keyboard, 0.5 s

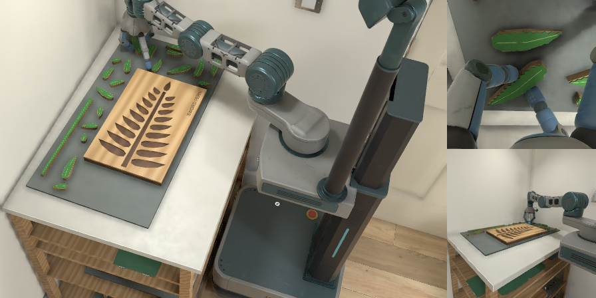R -204 1458 1507, -2 100 5, -90 0 -43, 21, tips 0 -19 158, 118 0 144, 0 21 158, -118 0 144. Base. Camera 1491, 6 81 59, 100 -8 0

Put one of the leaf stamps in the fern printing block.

> a1 r37 x15 index -6 0 5 ring 6 0 5
